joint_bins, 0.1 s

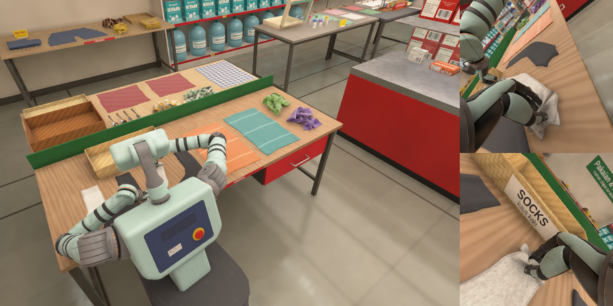R joints 80 64 -66 105 -154 78 -135, 623 -199 764, 0 0 -100, 100 0 0, 6, tips 13 26 105, 18 43 106, 3 45 105. L joints 64 31 -54 131 73 -101 64, 383 -37 764, 0 0 -100, -48 88 0, 12, tips 12 -27 105, 17 -55 105, 3 -48 106. Torso joints 112. Base. Camera -524 226 1814, 59 -50 -64, -65 -76 0

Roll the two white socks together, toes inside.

128 128 128 128 128 128 128 0 128 129 128 128 127 128 128 127 128 128 128 128 128 128 128 128 14 128 126 128 128 128 128 128 129 128 128 128 128 128
